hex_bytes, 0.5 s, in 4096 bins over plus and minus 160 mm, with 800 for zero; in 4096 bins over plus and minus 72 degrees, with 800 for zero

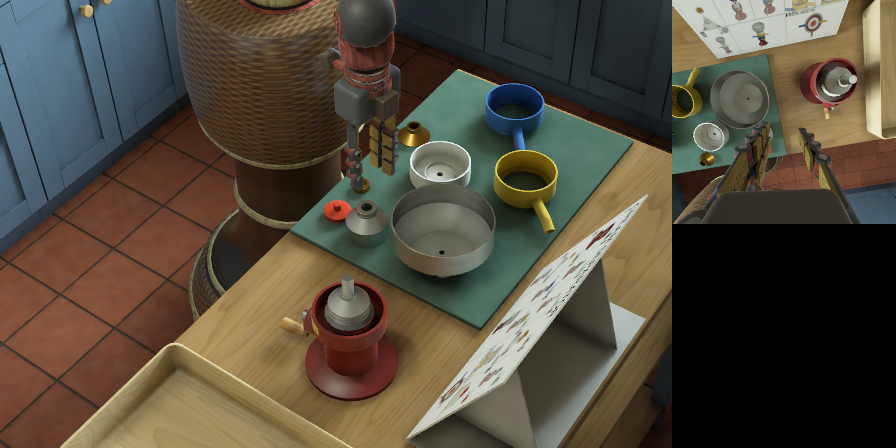R 4 1163 1263, 0 100 0, -70 0 -71, 44. Camera 1444, -3 71 70, 100 4 0

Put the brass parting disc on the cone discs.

53B35AA3D800800800AA9
